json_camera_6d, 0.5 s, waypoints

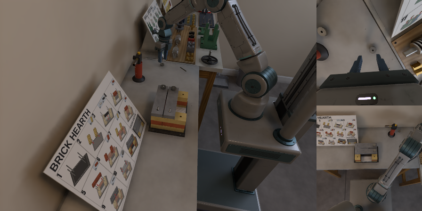R 27 -292 1234, -6 74 67, 64 -49 59, 42. Base. Camera 683, 6 -73 -68
{"arm": {"position": [0.027, -0.292, 1.234], "rotation": [-0.767, -0.466, 0.442, 0.639, -0.492, 0.591], "gripper": 0.042}, "base": [0.000, 0.000, 0.000]}

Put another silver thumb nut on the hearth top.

{"arm": {"position": [0.024, -0.294, 1.253], "rotation": [-0.775, -0.462, 0.431, 0.629, -0.503, 0.593], "gripper": 0.042}, "base": [0.000, 0.000, 0.000]}
